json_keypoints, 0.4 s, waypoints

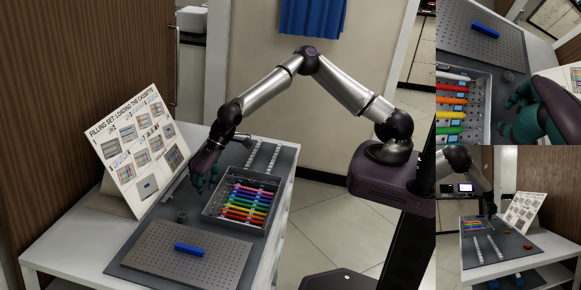R 525 378 923, -1 -8 -100, 32 94 -8, 12, tips 15 28 124, 15 66 126, 7 44 74, -10 40 66, -21 39 59. Base. Camera 58 1297 1646, 38 -79 -48, -89 -45 5
{"arm": {"points": [525.9, 388.1, 1042.8, 519.8, 363.3, 924.4, 530.0, 393.4, 921.9], "thumb": [14.6, 27.7, 124.2], "index": [15.0, 65.7, 125.7], "middle": [6.5, 43.6, 74.1], "ring": [-9.8, 40.4, 66.1], "little": [-21.5, 39.0, 59.3]}, "base": [0.0, 0.0, 0.000]}

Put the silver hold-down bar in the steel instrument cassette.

{"arm": {"points": [584.0, 365.9, 1043.1, 570.3, 349.6, 923.9, 594.0, 371.3, 922.5], "thumb": [14.7, 27.5, 125.0], "index": [14.8, 66.1, 125.8], "middle": [6.5, 43.5, 73.8], "ring": [-9.9, 40.1, 65.4], "little": [-20.9, 39.1, 58.5]}, "base": [0.0, 0.1, 0.000]}
